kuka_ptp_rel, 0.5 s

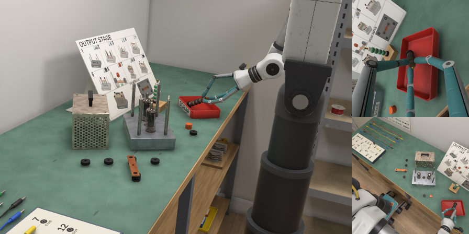R joints 45 90 -120 84 -95 -40 8, 348 -608 61, 81 -3 -58, -58 0 -81, 14, tips 0 -9 198, 14 9 200, -13 8 200. Torso joints 541. Base. Camera 8 906 560, 27 -89 -36, -94 -32 9

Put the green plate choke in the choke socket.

PTP_REL {A1 2.17, A2 8.18, A3 5.06, A4 8.05, A5 -5.19, A6 9.70, A7 0.40}
GRIP(29.7)
SET_thumb({thumb_x 0.0, thumb_y -10.3, thumb_z 1.2})
SET_index({index_x 5.4, index_y 1.8, index_z 0.0})
SET_middle({middle_x -6.0, middle_y 3.7, middle_z 0.3})
